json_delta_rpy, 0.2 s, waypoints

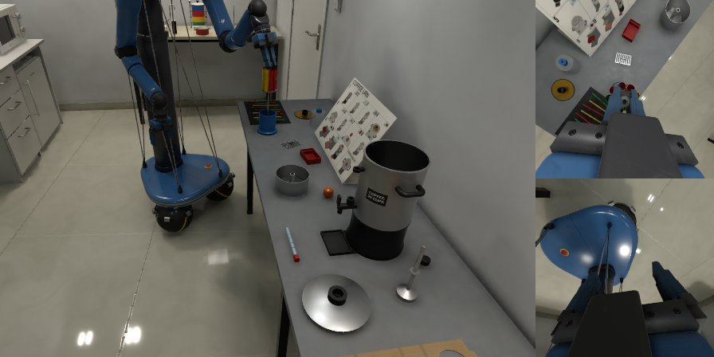R 136 -225 636, -15 3 -99, -9 -100 -2, 94. L 646 -13 1073, 44 -15 -88, -31 -95 1, 16. Base. Camera 1500 -1276 1520, -46 69 -56, 82 57 3

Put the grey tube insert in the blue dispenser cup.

{"left": {"position": {"x": -0.1, "y": -2.3, "z": -3.3}, "grip": 0.00}, "base": {"forward": 0.0, "left": -0.1, "turn_left": 0.0}}
